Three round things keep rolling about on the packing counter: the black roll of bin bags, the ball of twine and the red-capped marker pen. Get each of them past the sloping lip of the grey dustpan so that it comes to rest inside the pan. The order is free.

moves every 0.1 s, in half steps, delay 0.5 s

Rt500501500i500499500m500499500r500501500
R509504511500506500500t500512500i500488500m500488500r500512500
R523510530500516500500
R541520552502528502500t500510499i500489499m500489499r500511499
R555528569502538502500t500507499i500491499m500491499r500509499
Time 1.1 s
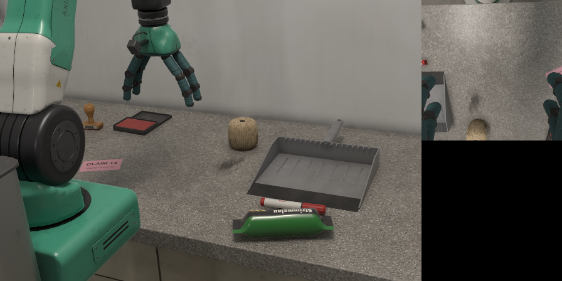C524 R467601548500600500409500542126t518426647i518574647m482574647r482426647e445494491

R562530578504546502500t500506500i500496500m500496500r500504500
R565530582504552500500t500502500
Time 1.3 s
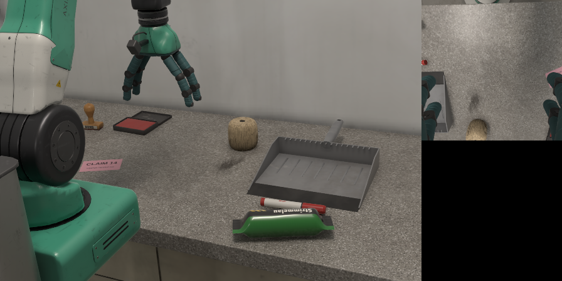C524 R467601549500600500410500543125t518430647i518570647m482570647r482430647e445495491

R565530584504556500500t500504502i500485501m500485501r500515501
R565532582504558500500t500501500i500498500m500498500r500502500
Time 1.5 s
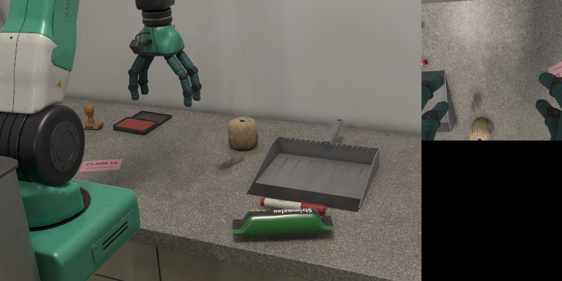C524 R469602552500600500413500548109t518437647i518562647m482562647r482438647e446496493

R567532582504560500500t500504500i500493500m500493500r500507500
R567532582506558499500t500500499i500506499m500506499r500494499
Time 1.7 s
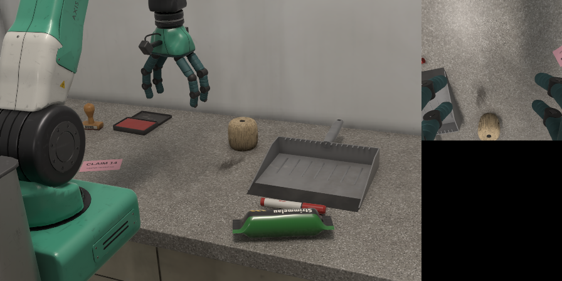C524 R477606561499600501423499563098t518442646i518557646m482557646r482443646e452502502

R565532584506558499500
R563536582506556499500
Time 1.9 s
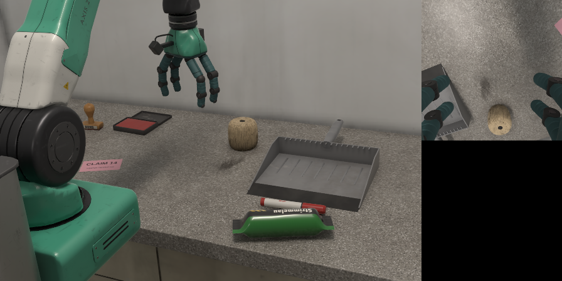C524 R483609569499600502436498577095t518443647i518555647m482555647r482445647e456508508

R560540578504552498500i500502500m500502500r500498500
R557546571504548498500
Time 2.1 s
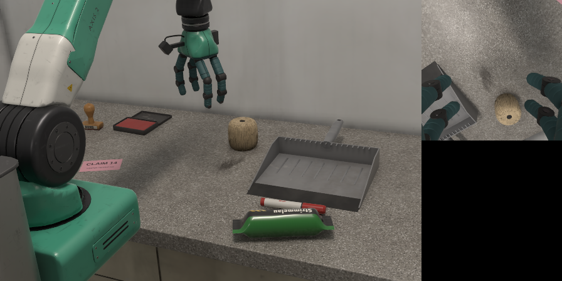C524 R490612578500600503453497588090t518445647i518551647m482551647r482449647e460515514

R544548556504538498500
R530548539504530498500
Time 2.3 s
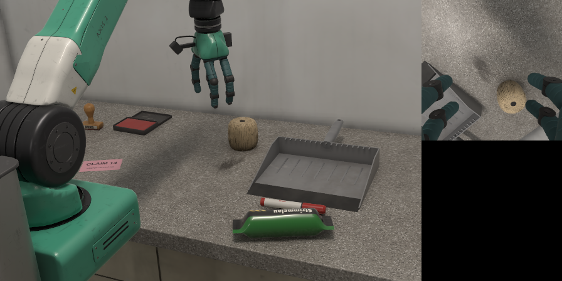C524 R496615586501600505472496596092t518445647i518553647m482553647r482447647e464524520

R514534521502518498500
R505516508
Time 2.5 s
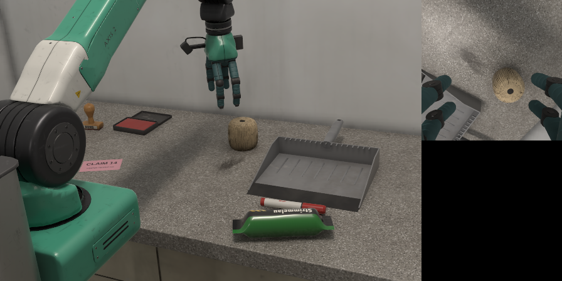C524 R502619594502600505490495599094t518445647i518555646m482555646r482445646e468534526

hold
R500500500502500500500
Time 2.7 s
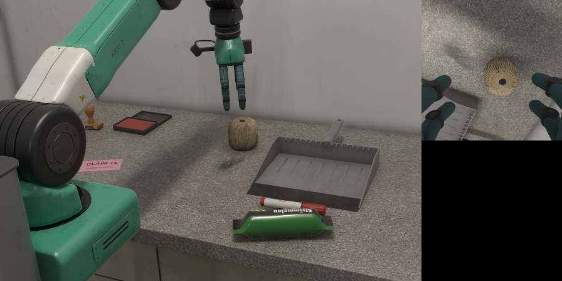C524 R507624600503600506504494600094t518445647i518555647m482555647r482445647e471546530

hold
hold
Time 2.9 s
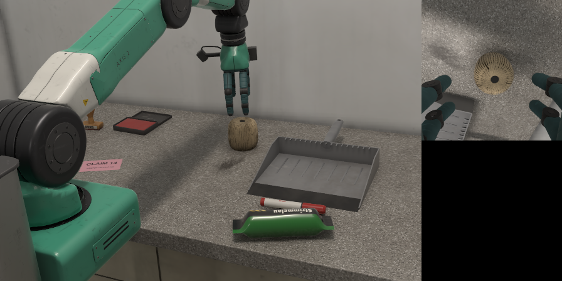C524 R509628602504600506512494599094t518445647i518555647m482555647r482445647e472552532

R500520502
R502544504
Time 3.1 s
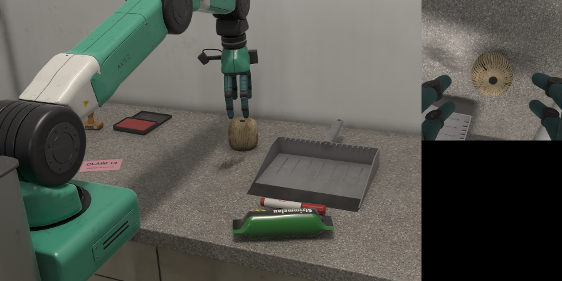C524 R509628602504600506512494599094t518445647i518555647m482555647r482445647e472552532

R503564506
R505566506
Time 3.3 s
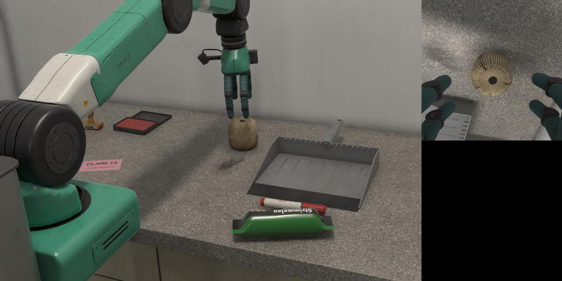C524 R509629602504600506513493599094t518445647i518555647m482555647r482445647e472552532

R502560504
R502550502
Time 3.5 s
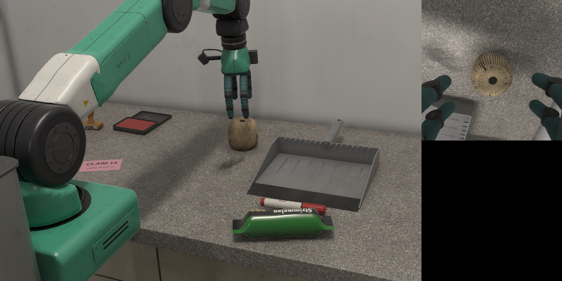C524 R509629602504600507512493599094t518445647i518555647m482555647r482445647e472552532

R502540502
R502530502
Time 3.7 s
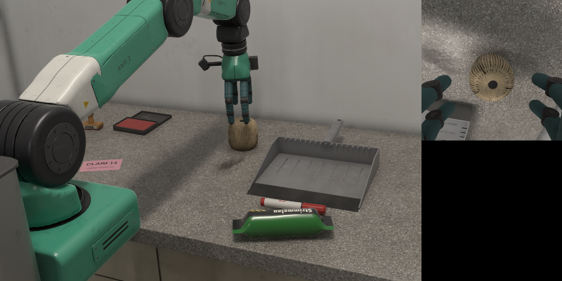C524 R509636603504600506512493599094t518445647i518555647m482555647r482445647e473556533

R500518502
hold
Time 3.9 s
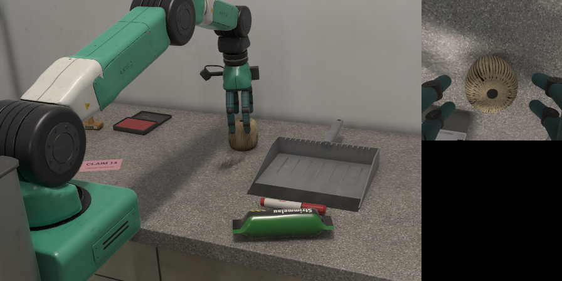C524 R509642603504600506512493599094t518445647i518555647m482555647r482445647e473560534

hold
hold
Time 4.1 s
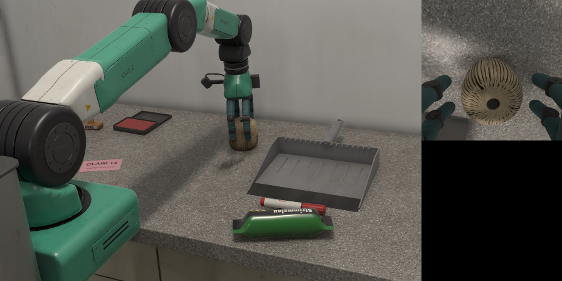C524 R510646604504600507512493599094t518445647i518555647m482555647r482445647e473563535

Rt500507500i500494500m500494500r500506500
Rt500513500i500488500m500488500r500512500
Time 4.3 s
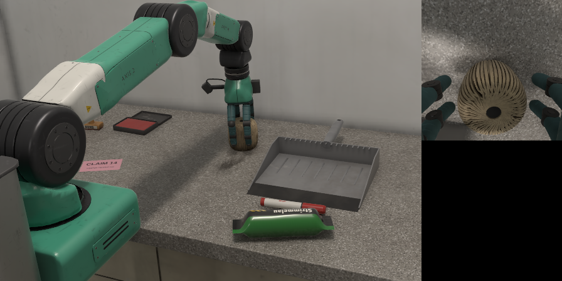C524 R510648604504600507512493599094t518445647i518555647m482555647r482445647e474564535

Ri500488500m500488500r500512500
Rt500507500i500488500m500488500r500512500
